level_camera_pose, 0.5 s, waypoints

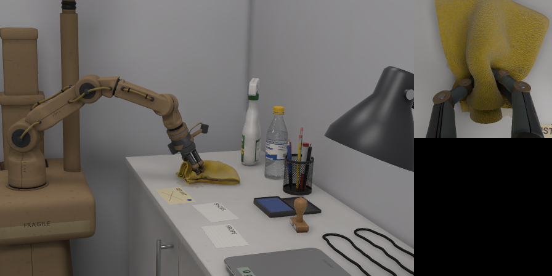R -16 538 1766, 40 89 21, 49 -1 -87, 12, tips 0 -13 120, 10 12 122, -10 16 121. Camera 1414, 1 24 97, 100 -3 0
R496634691540589521549499413012t500500500i500500500m500500500

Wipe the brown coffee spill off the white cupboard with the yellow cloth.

R489627706538590522551500414000t500528483i500475487m500480492
